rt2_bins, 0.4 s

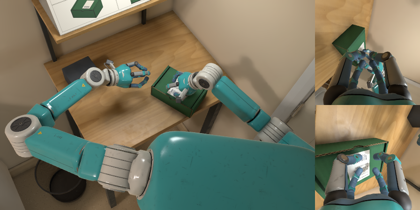R 478 152 944, 27 47 -84, 89 22 41, 38, tips 0 -25 122, 26 0 123, 0 26 123, -26 0 123. L 481 273 1002, 50 -78 -37, 82 28 50, 17, tips 0 15 123, 16 0 123, 0 -15 124, -15 0 123. Base. Camera -240 206 2031, 50 0 -87, 11 -99 6

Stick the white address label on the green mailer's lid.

0 128 128 128 128 128 128 161 128 123 128 131 128 128 128 131 128 123 128 128 127 127 130 128 128 128 212 128 131 128 130 128 128 128 125 128 125 128 128 128 128 128
